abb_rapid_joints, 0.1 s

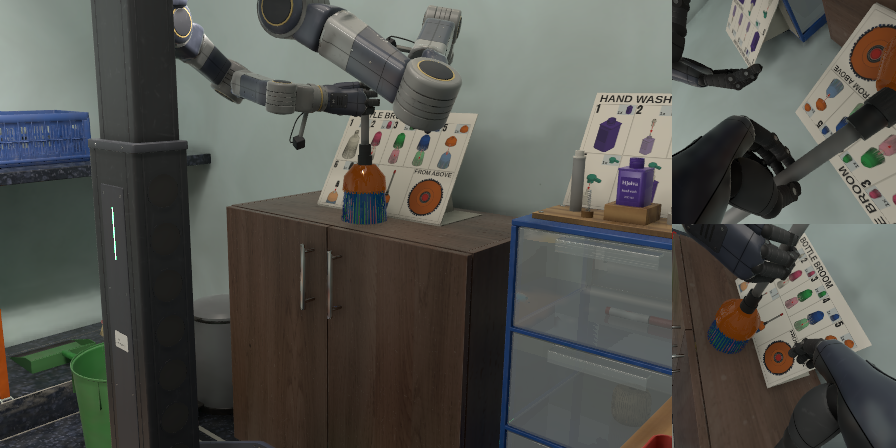R joints 76 62 -74 112 79 -78 -17, 430 -241 245, 0 0 -100, 70 71 0, 96, tips 15 -22 118, 21 115 118, 4 116 120, -12 116 116, -28 110 98. L joints 16 64 -112 112 -31 -84 6, 481 -31 287, 96 30 -1, -30 95 5, 14, tips 16 -30 124, 22 -59 126, 4 -59 125, -12 -59 122, -28 -56 109. Torso joints 649. Base. Camera -756 -1115 344, 71 68 -21, 69 -72 0
T_ROB_R: MoveAbsJ [76.2,62.3,-73.7,111.8,79.3,-78.4,-17.4], vmax, fine, tool0;
T_ROB_R: g_MoveTo 96.0;
T_ROB_R: Set_thumb [14.6,-21.6,117.8];
T_ROB_R: Set_index [21.3,115.2,118.4];
T_ROB_R: Set_middle [4.2,116.0,119.6];
T_ROB_R: Set_ring [-12.3,116.2,116.1];
T_ROB_R: Set_little [-27.6,110.3,98.0];
T_ROB_L: MoveAbsJ [15.7,64.0,-112.1,112.2,-31.3,-84.1,6.4], vmax, fine, tool0;
T_ROB_L: g_MoveTo 13.9;
T_ROB_L: Set_thumb [16.0,-30.4,124.2];
T_ROB_L: Set_index [21.6,-59.4,125.6];
T_ROB_L: Set_middle [4.4,-59.2,125.2];
T_ROB_L: Set_ring [-12.1,-58.7,121.5];
T_ROB_L: Set_little [-27.8,-55.8,108.9];
Set_torso [649.2];
Set_base [0.0,0.0,0.0];

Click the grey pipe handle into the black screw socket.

T_ROB_R: Set_thumb [14.6,-21.7,117.8];
T_ROB_R: Set_middle [4.2,116.0,119.5];
T_ROB_R: Set_ring [-12.2,116.2,116.0];
T_ROB_R: Set_little [-28.4,113.1,95.6];
T_ROB_L: MoveAbsJ [15.9,63.5,-112.8,111.7,-32.1,-84.0,7.0], vmax, fine, tool0;
T_ROB_L: g_MoveTo 0.0;
T_ROB_L: Set_thumb [16.1,-51.4,117.2];
T_ROB_L: Set_index [20.5,-45.5,120.4];
T_ROB_L: Set_middle [4.0,-53.6,122.2];
T_ROB_L: Set_ring [-12.5,-56.4,120.7];
T_ROB_L: Set_little [-27.7,-55.1,108.8];
Set_base [0.1,-0.1,0.0];
